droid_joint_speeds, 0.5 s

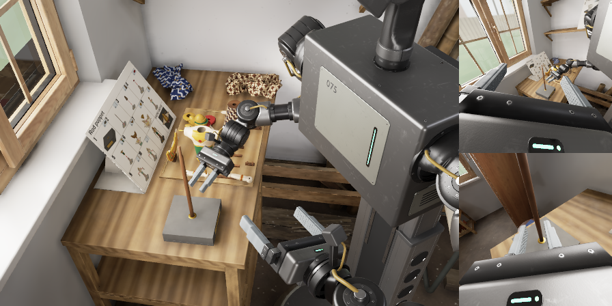R joints -29 13 36 105 -56 4 -166, 348 -376 887, 85 40 -34, 43 -90 -1, 34. L joints 35 52 -14 139 -45 20 -116, 378 128 1305, 7 -100 -7, -92 -4 -39, 110. Torso joints 871. Base. Camera 641 552 1941, -29 -66 -69, -90 44 -5

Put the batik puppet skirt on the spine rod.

[-0.02, -0.02, 0.03, 0.09, 0.01, -0.05, 0.07, 0.33, 0.00, 0.00, 0.00, 0.00, 0.00, 0.00, 0.00, 0.00, 0.000, 0.000, 0.000, 0.000]
